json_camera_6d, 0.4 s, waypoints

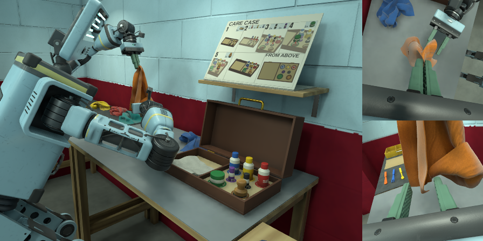R -219 -70 1312, -46 -10 88, 89 -9 45, 39. L -225 -278 1335, 28 96 -6, -71 17 -68, 2. Base. Camera 477, 3 -97 -25
{"right": {"position": [-0.219, -0.070, 1.312], "rotation": [-0.036, -0.990, -0.136, 0.889, -0.094, 0.448], "gripper": 0.039}, "left": {"position": [-0.225, -0.278, 1.335], "rotation": [0.641, -0.236, -0.730, -0.713, 0.168, -0.681], "gripper": 0.002}, "base": [0.000, 0.000, 0.000]}

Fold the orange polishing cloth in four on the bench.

{"right": {"position": [-0.220, -0.070, 1.315], "rotation": [-0.036, -0.990, -0.136, 0.890, -0.094, 0.447], "gripper": 0.039}, "left": {"position": [-0.225, -0.278, 1.335], "rotation": [0.641, -0.237, -0.730, -0.713, 0.168, -0.681], "gripper": 0.001}, "base": [0.000, 0.000, 0.000]}
